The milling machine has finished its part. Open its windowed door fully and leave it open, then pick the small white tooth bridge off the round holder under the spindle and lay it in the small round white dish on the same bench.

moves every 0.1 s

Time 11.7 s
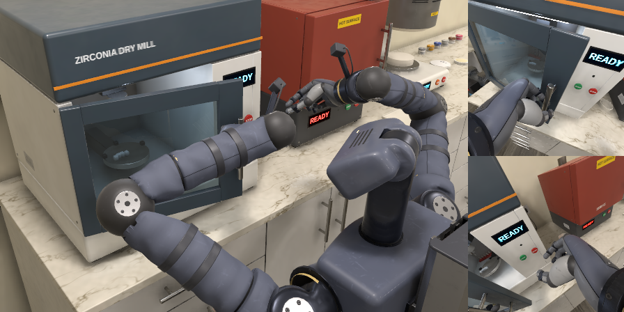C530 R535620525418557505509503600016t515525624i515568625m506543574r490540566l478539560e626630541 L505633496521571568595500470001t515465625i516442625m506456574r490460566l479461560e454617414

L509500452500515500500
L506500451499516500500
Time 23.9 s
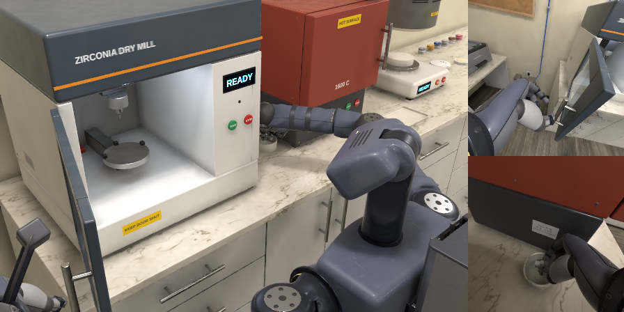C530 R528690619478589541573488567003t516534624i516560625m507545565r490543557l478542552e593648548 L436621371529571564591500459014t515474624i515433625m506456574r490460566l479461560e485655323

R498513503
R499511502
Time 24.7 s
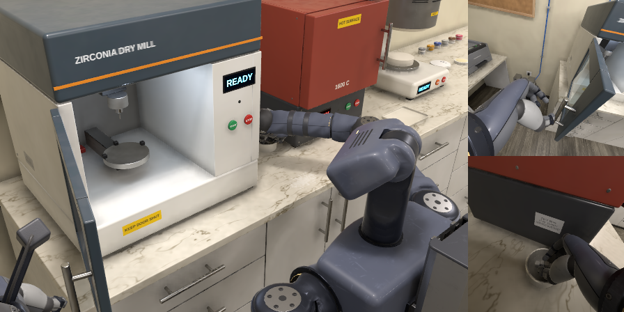C530 R527694620478588541573488567005t516533624i516561625m507545565r490543557l478542552e592651548 L436621371529571564591500458014t515474624i515433625m506456574r490460566l479461560e485655323

hold
hold
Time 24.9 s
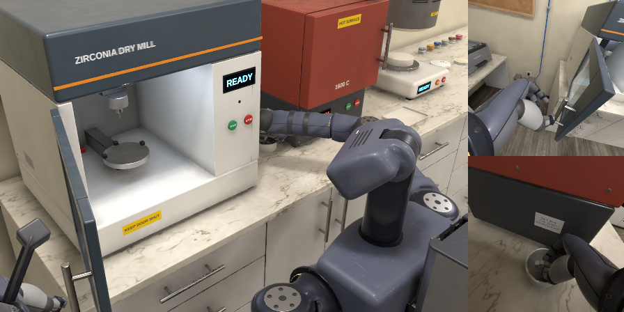C530 R527694620478588541573488567005t516533624i516561625m507545565r490543557l478542552e592651548 L436621371529571564591500458014t515474624i515433625m506456574r490460566l479461560e485655323

R500495500
R500489499
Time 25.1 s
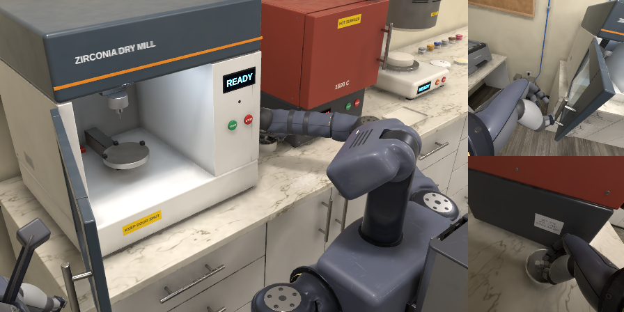C530 R527693620478588541573488567005t516533624i516561625m507545565r490543557l478542552e592650548 L436620371529571564591500459014t515474624i515433625m506456574r490460566l479461560e485655323

R501483498
R502479497500499501500t500497500i500504500
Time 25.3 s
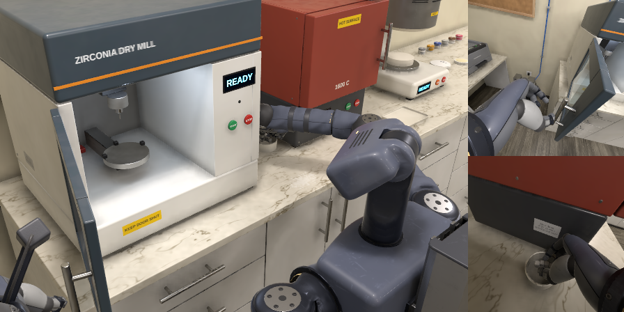C530 R527689619477588541573488567006t516532624i516561625m507545565r490543557l478542552e592649548 L436621371529571564591500459014t515474624i515433625m506456574r490460566l479461560e485655323

R504475493500498503500t500488500i500513500m500499503r500498503l500498502
R507474488499498503500t499484500i499516500m500499505r500499504l500498503
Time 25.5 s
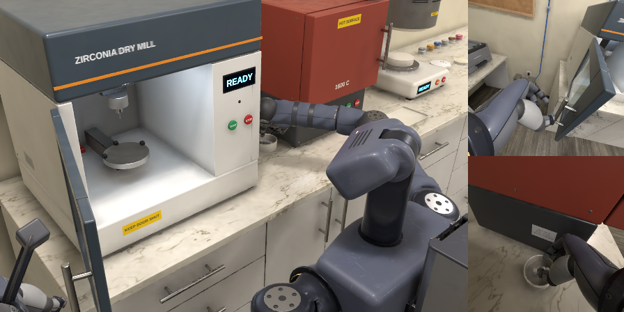C530 R528683617475588540573490568016t516526624i516569625m507544567r490542559l478540553e595646548 L436621371529571564591500458014t515474624i515433625m506456574r490460566l479461560e485655323

R509472485500499502500m499501504r500500504l500499502e517482498
R510473485501501501500m499500506r500500504l500500502e514482497
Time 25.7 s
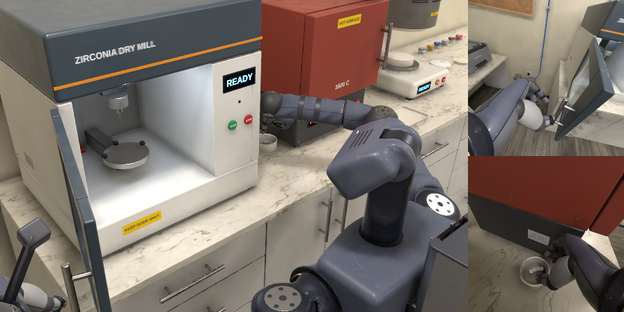C530 R530677614473587541572490568028t515518624i515577625m506545569r490542561l478540555e599642548 L436620371529571564591500458014t515474624i515433625m506456574r490460566l479461560e485655323

R509476487501502499500r500500502e509487497
R507480489500502497500m500499504r500500502l500500502e504490497
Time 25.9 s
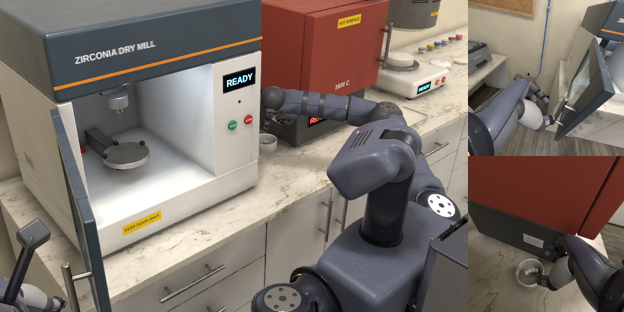C530 R532673612474587542573489567029t515517624i515578625m506544573r490541563l478540556e601639547 L436621371529571564591500458014t515474624i515433625m506456574r490460566l479461560e485655323

R505485490499501497500r500500502e502492498
R504490491l501500502
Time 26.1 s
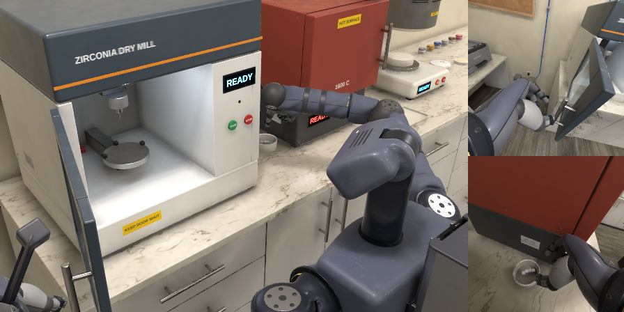C530 R533669609477588541573488567030t515516624i515578625m506544574r490542564l478540557e602638546 L436620371529571564591500458014t515474624i515433625m506456574r490460566l479461560e485655323

R503495495499500499500
R501498499r500499501
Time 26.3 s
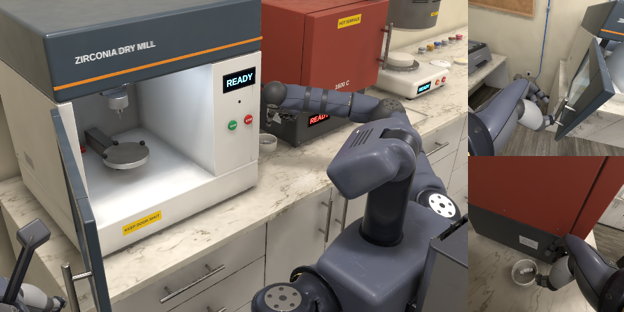C530 R534668608477588541573488567030t515516624i515578625m506544574r490542565l478540558e602637546 L436621371529571564591500458014t515474624i515433625m506456574r490460566l479461560e485655323

Rl500500501
Rr500499501
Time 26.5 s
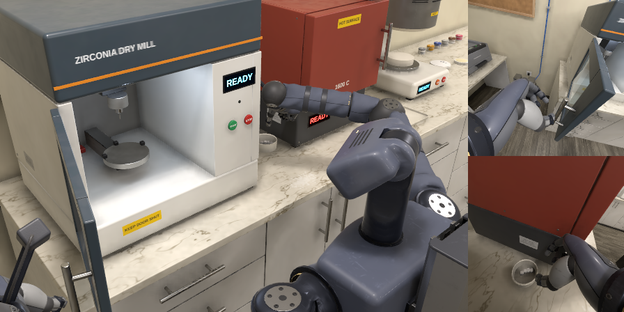C530 R534668608478589541573488567030t515516624i515578625m506544574r490541565l479540558e602637546 L436621371529571564591500458014t515474624i515433625m506456574r490460566l479461560e485655323

hold
Rl501499501
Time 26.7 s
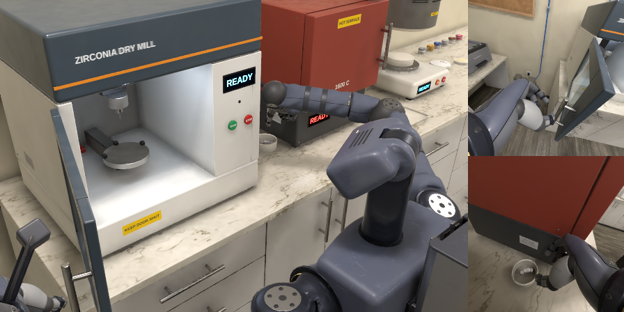C530 R534668608477589541573488567030t515516624i515578625m506544574r490540566l478540559e602637546 L436621371529571564591500458014t515474624i515433625m506456574r490460566l479461560e485655323

hold
hold
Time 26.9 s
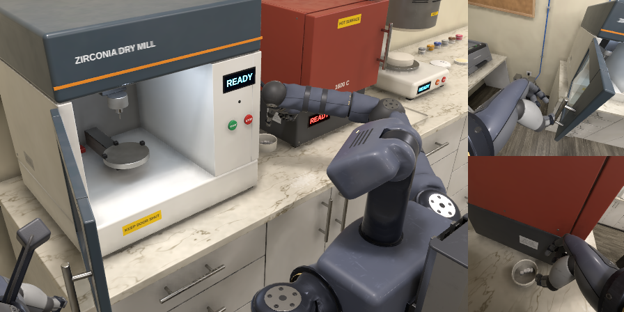C530 R534668608477589541573488567030t515516624i515578625m506544574r490540566l479539560e602637546 L436620371529571564591500459014t515474624i515433625m506456574r490460566l479461560e485655323

hold
hold
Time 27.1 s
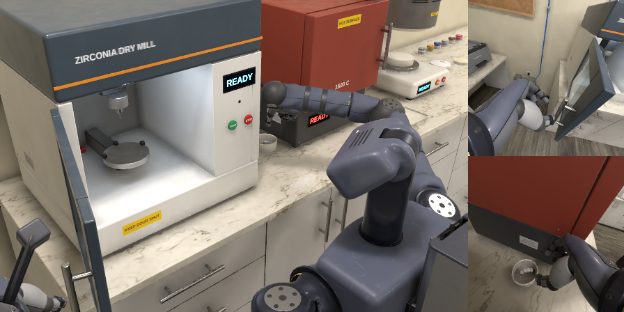C530 R534668608478589541573488567030t515516624i515578625m506544574r490540566l479539560e602637546 L436621371529571564591500459014t515474624i515433625m506456574r490460566l479461560e485655323

done
